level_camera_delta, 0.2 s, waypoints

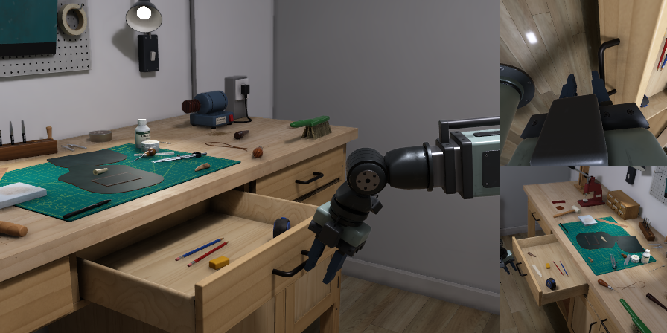R 131 451 990, -31 93 21, -77 -37 52, 31. Camera 497, 0 25 97, 100 0 0

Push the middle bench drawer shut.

R500512500501500500500
